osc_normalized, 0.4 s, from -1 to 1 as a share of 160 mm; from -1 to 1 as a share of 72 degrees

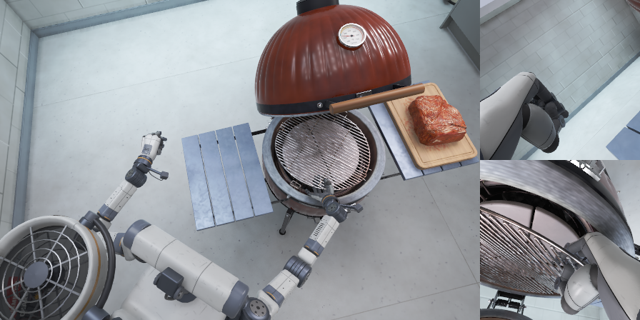R 661 -169 895, 84 54 -9, -17 10 -98, 6, tips 21 42 81, 23 66 127, 3 61 128, -12 61 123, -38 122 87. L 418 473 1037, 63 21 -75, -71 -25 -66, 0, tips 21 -44 80, 18 -46 124, 6 -44 74, -10 -40 66, -22 -38 60. Camera 144 -170 2108, 30 27 -91, 53 -84 -7

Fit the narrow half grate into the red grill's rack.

[-0.004, 0.001, -0.017, 0.049, 0.051, -0.019, 1.00, 0.000, 0.000, 0.000, 0.000, 0.000, 0.000, 0.000, 0.000, 0.000, 0.000, 0.000, 0.000, 0.000, 0.000, 0.000, 0.000, 0.000, 0.000, 0.000, 0.000, 0.000, 1.00, 0.000, 0.000, 0.000, 0.000, 0.000, 0.000, 0.000, 0.000, 0.000, 0.000, 0.000, 0.000, 0.000, 0.000, 0.000]
